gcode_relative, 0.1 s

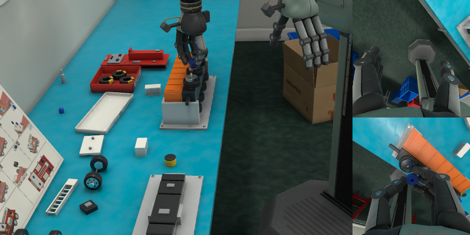R 478 -124 188, 0 0 -100, 6 -100 0, 22, tips 0 -18 144, 23 11 145, 0 21 147, -23 11 144. L 421 244 318, 0 0 -100, 0 -100 0, 126, tips 0 76 145, 23 -74 147, 0 -74 147, -23 -74 147. Base. Camera 1194 1143 808, -40 -78 -49, -87 49 -7

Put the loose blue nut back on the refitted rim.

T1 G91 G1 X0.1 Y0.5 Z-2.6 A0.0 B0.0 C0.0 S6.9
